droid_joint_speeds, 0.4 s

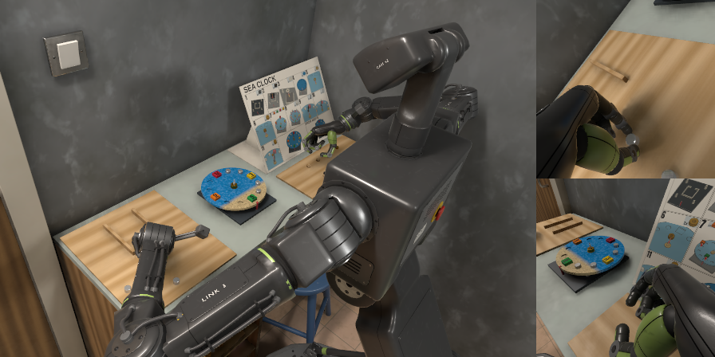R joints -6 85 -19 96 147 -47 -42, 375 -345 96, -20 61 -77, 91 40 9, 13, tips 17 27 107, 17 67 108, 6 43 74, -10 40 66, -21 39 60. L joints 37 67 -59 116 50 -45 24, 431 247 25, -1 -1 -100, -88 47 0, 5, tips 15 -33 125, 16 -61 126, 7 -43 74, -10 -40 66, -21 -39 60. Torso joints 445. Base. Camera -164 679 864, 45 -65 -61, -77 -63 9

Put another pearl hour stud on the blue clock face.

[0.00, 0.00, 0.00, 0.00, 0.00, 0.00, 0.00, 0.86, 0.000, 0.000, 0.000, 0.000, 0.000, 0.000, 0.000, 0.000, 0.000, 0.000, 0.000, 0.000, 0.000, 0.000, 0.000, 0.01, 0.01, 0.01, 0.01, 0.01, -0.01, 0.00, 1.00, 0.005, -0.025, -0.010, 0.005, 0.025, -0.010, 0.000, 0.001, -0.011, 0.000, 0.000, -0.012, 0.002, 0.000, -0.011, 0.000, 0.000, 0.000, 0.000]
